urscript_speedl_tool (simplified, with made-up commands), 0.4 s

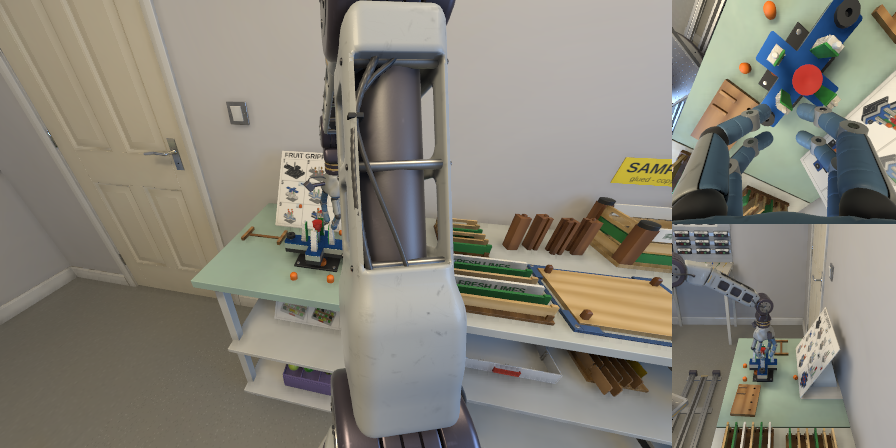R 0 360 622, 0 100 0, -45 0 89, 28, tips 19 -22 147, 18 22 146, -18 22 147, -18 -22 147. Base. Head -52 31. Camera 511, 0 51 86, 100 0 0

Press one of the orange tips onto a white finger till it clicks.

speedl(in_tool([0.003, -0.007, -0.065, 0.00, 0.00, 0.13]), a=5)
rq_move(198)
set_thumb([0.000, 0.000, 0.000])
set_index([0.000, 0.000, 0.000])
set_middle([0.000, 0.000, 0.000])
set_ring([0.000, 0.000, 0.000])
set_base([0.000, 0.000, 0.000])
set_head([0.00, 0.00])
